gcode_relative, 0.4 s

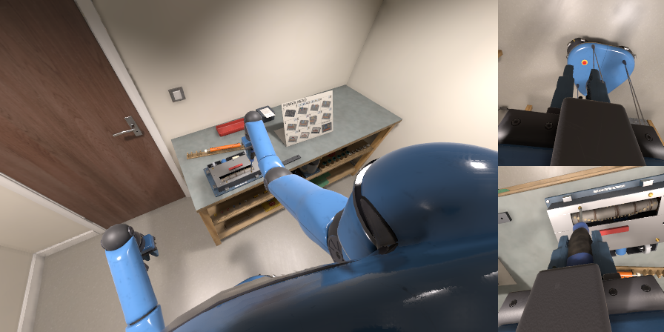R 657 -336 1051, 0 0 -100, -1 100 0, 30. L 411 230 1003, 1 0 -100, 0 -100 0, 22. Base. Head -27 52. Camera 97 -34 1763, 55 -28 -79, -45 -89 0

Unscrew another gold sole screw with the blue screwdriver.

T1 G91 G1 X-0.5 Y-0.9 Z-5.6 A0.0 B-0.1 C13.5 S0.1
